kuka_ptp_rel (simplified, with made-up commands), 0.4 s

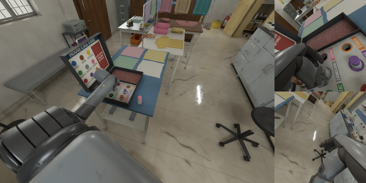R joints 69 137 -50 140 -70 55 -149, 377 -261 369, -1 -1 -100, 100 -1 -1, 96, tips 17 -13 122, 29 106 123, 6 107 125, -18 107 121. L joints -13 33 13 112 17 -71 32, 461 511 69, 0 -1 -100, -84 -54 0, 38, tips 17 -20 124, 26 -74 125, 6 -74 125, -13 -40 66. Torso joints 685. Base. Head 35 49. Camera 114 45 637, 54 38 -75, 58 -82 0

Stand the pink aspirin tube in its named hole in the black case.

L: PTP_REL {A1 1.14, A2 1.69, A3 1.91, A4 4.14, A5 2.09, A6 -5.78, A7 0.38}
L: GRIP(49.2)
L: SET_thumb({thumb_x 0.1, thumb_y 5.4, thumb_z 0.0})
L: SET_index({index_x -0.2, index_y -4.9, index_z 0.7})
L: SET_middle({middle_x 0.0, middle_y -6.4, middle_z 0.1})
